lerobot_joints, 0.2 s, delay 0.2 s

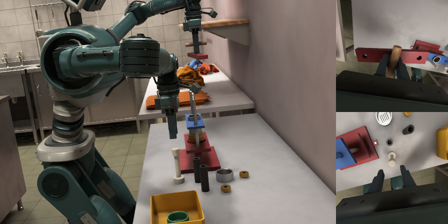R joints 94 52 -104 135 -96 81 -92, 308 -171 164, 0 -1 -100, -8 -100 1, 42. L joints 134 55 -117 100 -65 96 -140, 433 295 370, -1 1 -100, -1 -100 0, 22. Torso joints 398. Base. Camera 320 -1334 496, -2 97 -22, 99 -1 -11
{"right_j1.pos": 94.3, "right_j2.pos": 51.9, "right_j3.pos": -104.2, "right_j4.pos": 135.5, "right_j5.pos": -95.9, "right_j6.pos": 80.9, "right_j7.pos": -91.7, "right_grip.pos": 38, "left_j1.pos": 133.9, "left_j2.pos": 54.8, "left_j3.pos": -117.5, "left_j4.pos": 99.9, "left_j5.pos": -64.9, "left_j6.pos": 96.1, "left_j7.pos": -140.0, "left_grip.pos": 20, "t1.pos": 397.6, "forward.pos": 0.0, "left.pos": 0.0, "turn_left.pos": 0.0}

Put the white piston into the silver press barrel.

{"right_j1.pos": 91.6, "right_j2.pos": 52.2, "right_j3.pos": -105.7, "right_j4.pos": 134.8, "right_j5.pos": -99.7, "right_j6.pos": 79.5, "right_j7.pos": -96.0, "right_grip.pos": 39, "left_j1.pos": 133.8, "left_j2.pos": 54.9, "left_j3.pos": -117.5, "left_j4.pos": 100.0, "left_j5.pos": -65.0, "left_j6.pos": 96.0, "left_j7.pos": -139.9, "left_grip.pos": 0, "t1.pos": 399.4, "forward.pos": -0.1, "left.pos": -0.2, "turn_left.pos": 0.0}
